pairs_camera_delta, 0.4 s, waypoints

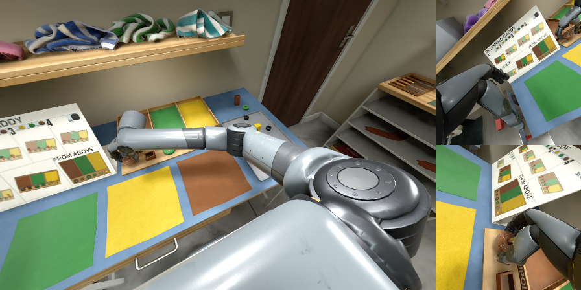R -382 58 620, -1 63 78, -100 -8 5, 50, tips 17 11 124, 26 76 125, 6 78 124, -13 42 57. L -628 239 175, 0 61 79, 43 71 -56, 96, tips 17 13 122, 29 -106 123, 6 -107 125, -18 -107 121. Base. Head -26 52. Camera 1391, 0 -62 -78

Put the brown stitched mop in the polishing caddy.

R: position x=+0 y=+6 z=+8 grip=-15 thumb thumb_x=+1 thumb_y=+20 thumb_z=-2 index index_x=-1 index_y=-10 index_z=-1 middle middle_x=+0 middle_y=-9 middle_z=-2 ring ring_x=+0 ring_y=-1 ring_z=+1 | L: position x=+0 y=+0 z=+0 | base forward=+0 left=+0 turn_left=+0.0 | head pan=+0.2 tilt=-0.1
